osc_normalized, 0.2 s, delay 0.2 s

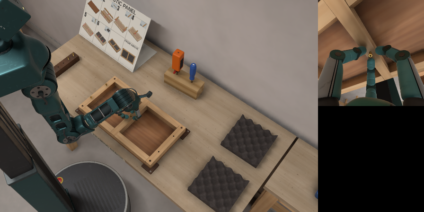R 374 11 63, 0 0 -100, -64 -77 0, 23, tips 0 -20 152, 17 10 153, -17 10 152. Base. Camera 101 -745 1351, 26 48 -84, 87 -48 0

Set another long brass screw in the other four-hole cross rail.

[0.005, 0.021, 0.105, 0.012, -0.007, 0.014, 0.68, 0.000, 0.000, 0.000, 0.000, 0.000, 0.000, 0.000, 0.000, 0.000, 0.000, 0.000, 0.000]
